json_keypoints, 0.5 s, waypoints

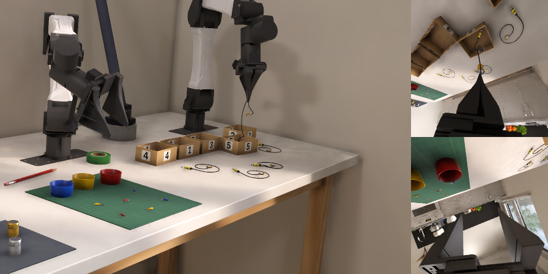R 280 -334 125, 86 25 -43, -20 96 18, 75. L 324 180 160, 25 -21 -95, 75 66 6, 0. Camera 1324 -1508 471, -54 81 -22, 81 57 9
{"right": {"points": [175.8, -364.3, 177.2, 288.8, -379.6, 116.7, 270.3, -288.0, 133.5]}, "left": {"points": [293.9, 204.2, 273.3, 331.4, 186.2, 160.3, 316.5, 173.0, 159.2]}}

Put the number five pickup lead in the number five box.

{"right": {"points": [175.9, -364.3, 177.2, 288.8, -379.6, 116.7, 270.3, -287.9, 133.5]}, "left": {"points": [278.0, 208.9, 263.9, 314.1, 187.6, 151.0, 297.4, 176.6, 149.5]}}
